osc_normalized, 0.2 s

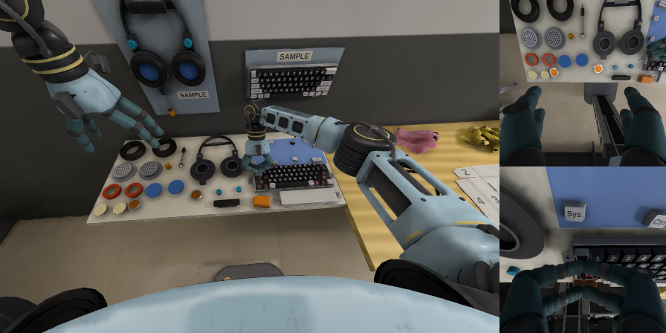R 457 -60 36, -47 0 -88, 1 -100 0, 0, tips 19 -6 109, 19 7 109, -19 6 109, -19 -7 109. L 396 241 302, 0 0 -100, 0 -100 0, 112, tips 19 66 131, 19 -66 131, -19 -66 131, -19 66 131. Camera 126 -4 557, 57 -5 -82, -8 -100 0

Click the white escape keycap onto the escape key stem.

[-0.015, -0.007, -0.056, 0.000, 0.000, 0.000, 1.00, 0.000, 0.000, 0.000, 0.000, 0.000, 0.000, 0.000, 0.000, 0.000, 0.000, 0.000, 0.000, -0.003, -0.002, 0.002, 0.000, 0.000, 0.000, -1.00, 0.000, 0.000, 0.000, 0.000, 0.000, 0.000, 0.000, 0.000, 0.000, 0.000, 0.000, 0.000]
